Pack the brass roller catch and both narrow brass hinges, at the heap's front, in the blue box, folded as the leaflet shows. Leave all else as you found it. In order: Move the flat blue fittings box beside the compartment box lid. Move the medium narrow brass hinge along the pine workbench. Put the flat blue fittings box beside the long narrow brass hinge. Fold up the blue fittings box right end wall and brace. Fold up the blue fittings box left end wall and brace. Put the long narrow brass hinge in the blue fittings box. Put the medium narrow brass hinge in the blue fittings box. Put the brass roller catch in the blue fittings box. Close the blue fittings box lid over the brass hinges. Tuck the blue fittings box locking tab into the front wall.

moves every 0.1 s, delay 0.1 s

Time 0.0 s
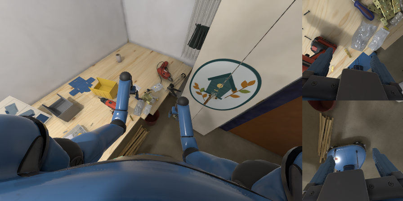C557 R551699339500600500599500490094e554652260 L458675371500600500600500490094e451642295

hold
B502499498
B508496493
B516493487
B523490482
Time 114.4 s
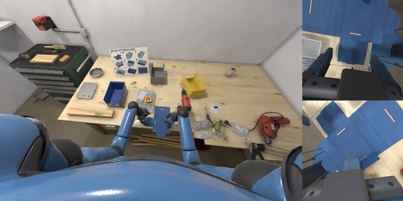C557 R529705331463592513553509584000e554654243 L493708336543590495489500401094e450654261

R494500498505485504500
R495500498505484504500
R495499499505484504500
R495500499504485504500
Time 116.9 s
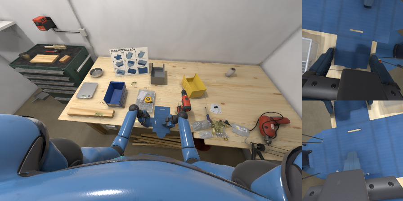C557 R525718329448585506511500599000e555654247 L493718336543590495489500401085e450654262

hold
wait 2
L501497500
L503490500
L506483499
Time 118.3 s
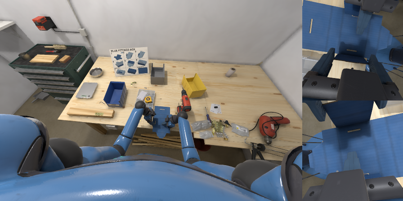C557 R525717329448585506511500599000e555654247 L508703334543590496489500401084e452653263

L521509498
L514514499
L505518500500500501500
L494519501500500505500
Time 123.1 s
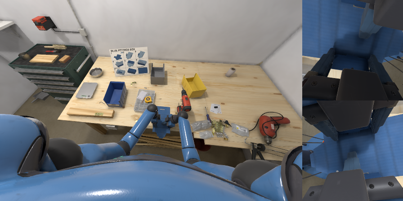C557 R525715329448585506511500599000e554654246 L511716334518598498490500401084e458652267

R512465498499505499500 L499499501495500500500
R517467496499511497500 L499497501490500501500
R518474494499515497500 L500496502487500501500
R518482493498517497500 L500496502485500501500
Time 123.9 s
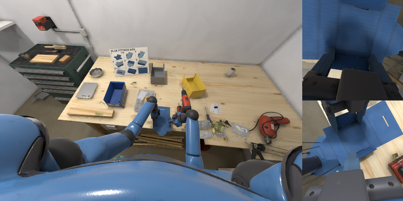C557 R538693326459589519543501590000e554654236 L511713335517593469490470405084e465646284

R516499500498517498500 L500497504484500501500
R516501501498517498500 L500497505484500502500
R516503501497517499500 L500498504487500502500
R516504502497517499500 L500499503491500501500
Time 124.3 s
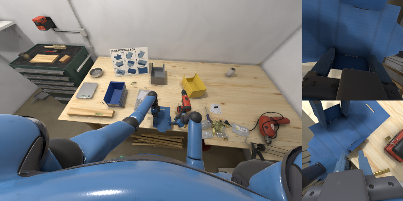C557 R545692326467591526566502575034e554654233 L511710337515583447491448415084e471635300

R516505503498516499500 L500501501499500500500
R515505502498516499500 L499503499507500499500
R514505502498516499500 L499504497512500498500
R515505502498517499500 L499505496514500498500
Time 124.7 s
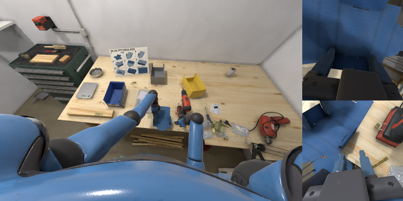C557 R552695326475592530583504556034e553654231 L511710338514582445491446417084e471633302

R515506502497517499500 L499505497515500499500
R516507502497517499500 L500505498515500499500
R516507503498517499500 L500506498515500498500
R516506502498517499500 L500506498516500498500
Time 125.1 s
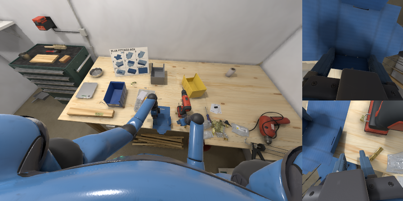C557 R559697327485594531594504533034e553654231 L511712337516592465490466407084e466644287

R516505502498517499500 L500506498516500498500
R515505501497517499500 L500505498515500498500
R515506501497517499500 L499504497513500499500
R515506502498517499500 L500504498511500499500
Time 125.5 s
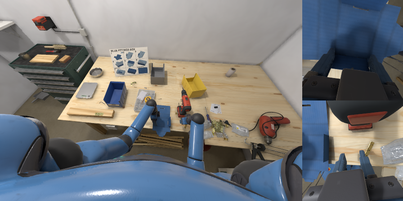C557 R566700328494595531600504507034e553654233 L511715336519597487489489401084e461650274

R515506501498517499500 L500503499506500499500
R516506501498517499500 L500501500502500500500
R516506502497517499500
R515506501497517499500
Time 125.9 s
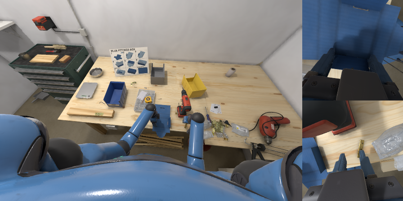C557 R573703329503596528598503480034e554654235 L510716335520598498489500401084e458652268

R513505500498514499500
R510504500499511499500
R506501501499507499500
R502500500
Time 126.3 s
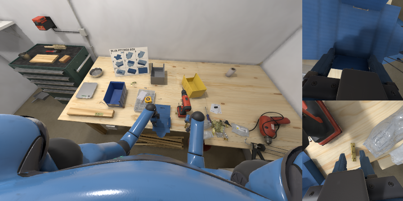C557 R579705329510597523591501459034e554654238 L510716335520598498489500401084e458652268

R500500500500500500500
hold
L500499500500500500514
hold
hold
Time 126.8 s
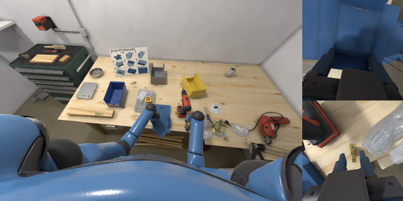C557 R580705329511597522590500457034e555654239 L511716335520598498489500401084e458652268

hold
L500499500
L500490500
L500479500
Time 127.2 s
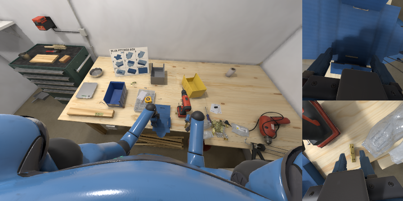C557 R580705329511597522590500457034e555654239 L511716335520598498489500401094e458652268

L495474500
L488474500
L473480502500499500500
L457488504500498501460
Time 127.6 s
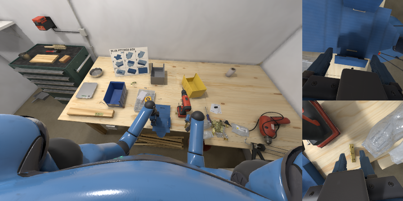C557 R579705329511597522590500457034e554654239 L508705335520598498489500401094e457652267

L450495504499494502460
L451501504499489503460
L455505504500485505460
L461507503500484506460
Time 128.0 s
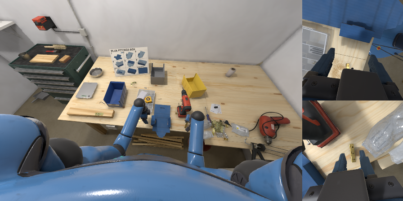C557 R580705329511597522590500457034e555654239 L488702337518598499499499400077e452653263

L468507503500486505471
L475506502500489504500
L486503501500494503500
L495501501500498501500
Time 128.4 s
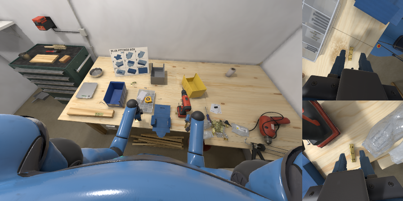C557 R579705329511597523590500457034e554654239 L473705338511599502520500402034e449654259

hold
hold
hold
hold
R495498498501495500466 L503496499500495501505
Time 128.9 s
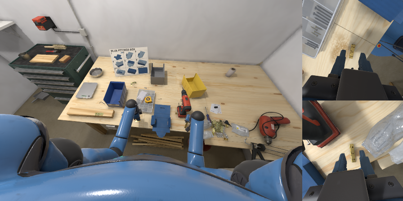C557 R579705329511597522590500457034e555654239 L472705339510599502522500402034e449654259

R491497497501489500500 L506493498499489501500
R488496497502486500500 L508491497499485501500
R486495497502484500500 L509489497500483501500
R485495496502483500500 L510490496499483501500
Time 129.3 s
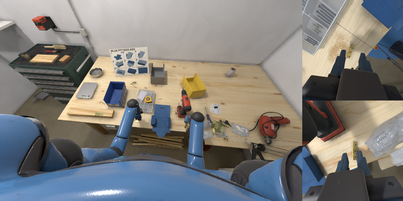C557 R576704328507596526595501470016e554654236 L474703338508600503536500407037e450654259

R485495497502482500500 L510491497499483501500
R485496497502482500500 L511492498499483501500
R485496497503483500500 L512493498499483501500
R485496497503483501500 L513495498499483501500
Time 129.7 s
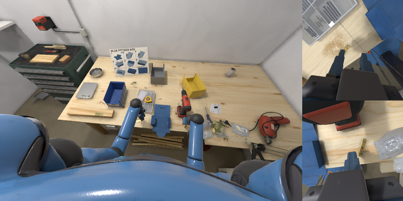C557 R569702327500596529600501497000e553654232 L479699337505600504559500419039e451654260

R484497497502483501500 L513497498499483501500
R484497498502483501500 L514499499499483501500
R483498499502483501500 L515501500499483500500
R483499499502483501500 L515501500498482500500
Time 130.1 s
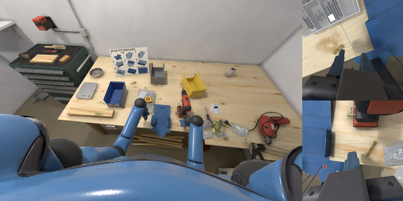C557 R562701326491594532597501523000e553654229 L485697336503600503578500438039e453653262

R483499500502482501500 L515501500498482501500
R483500501502482502500 L515501500499483501500
R483501502502483502500 L516501500499483500500
R482501502502483502500 L516501500499483500500
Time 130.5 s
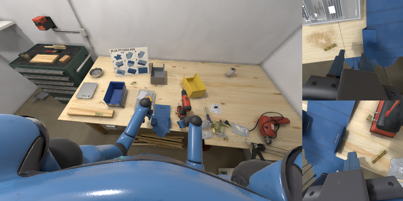C557 R555700326481593531587502549000e553654229 L492698336501600502592500461039e455653265

R481501503502483503500 L515501500499483500500
R482502504502483503500 L513501500499486500500
R482503504502483503500 L509501500499489500500
R481503503502483503500 L505500500500494500500
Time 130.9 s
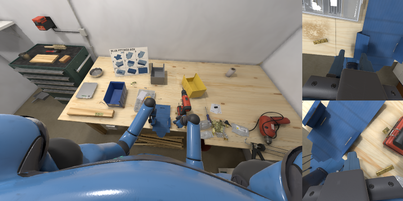C557 R547701327470591527572503570000e554654232 L498699336500600500599500485039e458652268

R481503503502483503500 L502500500500498500500
R481502503502483503500
R482501503502483503500
R482502503502483502500
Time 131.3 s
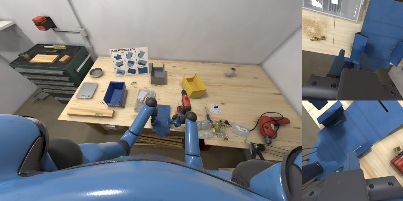C557 R538703329459589521551503586000e554654237 L500699336500600500600500491039e459651268

R482503503502483502500
R482503503502483503500
R483502503502484503500
R484501502502486503500
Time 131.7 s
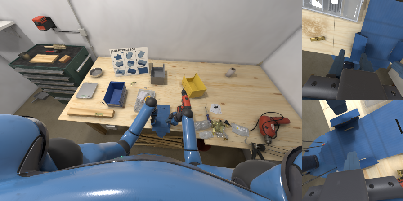C557 R530704330452587511526502597000e555654243 L500699336500600500600500491039e459651268

R488501501502489502500
R494501501501494501500
R498500500500498500500
hold
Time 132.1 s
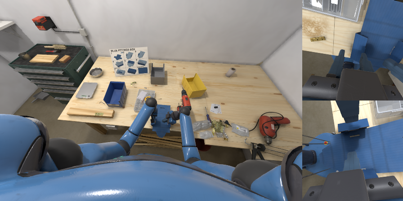C557 R525705331448585505510500600000e555654248 L500699336500600500600500491039e459651268

hold
R500510500 L502504500
R499520500500501500500 L505509500500501500500
R499522500 L506511500
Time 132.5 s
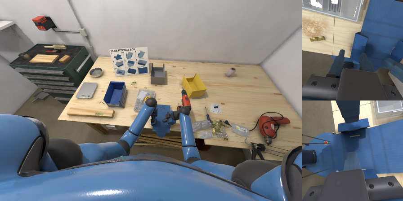C557 R525706331448585505509500600000e555654248 L500699337500600500600500491039e459651269

R500521500 L505510500500501500500
R500516501 L503506500
R500511500
R500509500
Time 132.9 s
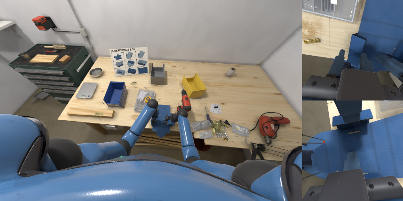C557 R524715331448585505510500599000e554654248 L502704336500600500599500489039e460651269

R500508500 L500500499
L500505499
L501511500
L502515501
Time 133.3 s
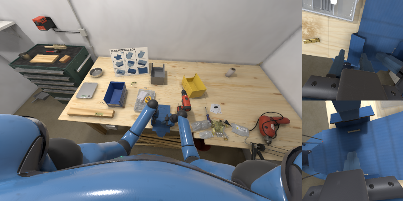C557 R524718332448585506510499599000e555654250 L502704337500600500599500489039e460651269

L503516501
L502516501
L500514501
L498513501
